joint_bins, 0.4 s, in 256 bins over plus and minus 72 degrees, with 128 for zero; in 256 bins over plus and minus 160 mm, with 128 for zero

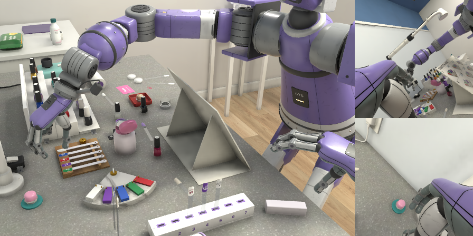R joints 124 53 -101 80 70 -51 40, 663 -318 122, 0 0 -100, 100 -7 0, 40, tips 15 19 124, 24 74 126, 6 75 125, -10 40 66. L joints 31 51 15 117 127 -74 -51, 385 192 209, 5 -68 -73, -22 70 -68, 96, tips 15 12 123, 21 -106 124, 4 -106 125, -13 -107 122. Torso joints 351. Base. Camera 934 425 613, -60 -64 -48, -73 68 1

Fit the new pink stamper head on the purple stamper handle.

116 103 134 79 140 137 107 106 128 128 128 128 128 128 128 128 128 128 128 128 128 128 128 128 128 128 128 255 128 128 128 128 128 128 128 128 128 128 128 128 128 128 128 128
